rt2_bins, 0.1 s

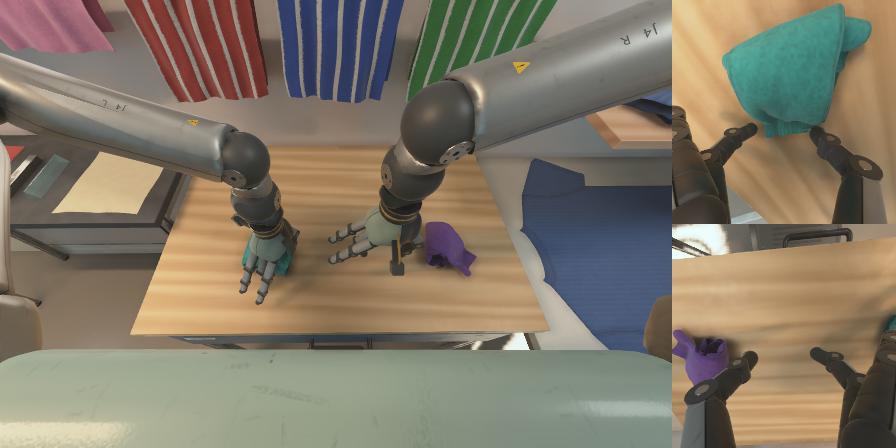R 354 -95 924, 0 0 -100, -1 100 0, 60, tips 0 -40 145, 23 102 129, 0 38 146, -23 102 129. L 376 130 833, -1 0 -100, 85 -52 -1, 60, tips 0 39 145, 23 -103 129, 0 -39 147, -23 -103 129. Base. Head 0 57. Camera 124 0 1390, 54 0 -84, 0 -100 0

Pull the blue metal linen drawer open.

0 128 128 128 128 128 128 132 128 128 128 128 128 128 128 128 128 128 128 128 128 127 130 128 128 128 133 128 128 128 128 128 128 128 128 128 128 128 128 128 128 128 128 128
